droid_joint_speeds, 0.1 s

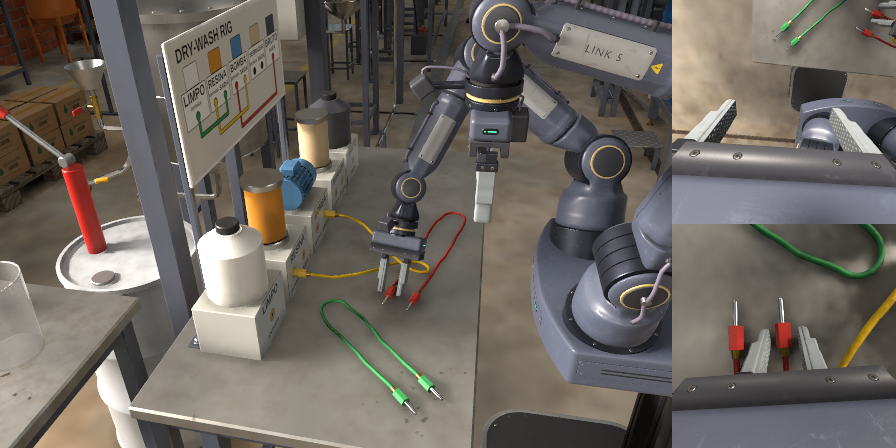R joints -10 52 8 101 -1 20 -64, 475 32 856, 10 46 -88, 98 -20 0, 32. L joints 7 -9 10 83 -19 106 -2, 308 323 1259, 0 0 -100, 0 -100 0, 110. Torso joints 530. Base. Camera 329 1026 1623, 22 -83 -51, -97 -23 -5

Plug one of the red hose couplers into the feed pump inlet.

[0.00, 0.00, 0.00, -0.01, 0.00, 0.01, 0.00, 1.00, 0.00, 0.00, 0.00, 0.00, 0.00, 0.00, 0.00, 0.00, 0.000, 0.000, 0.000, 0.00]
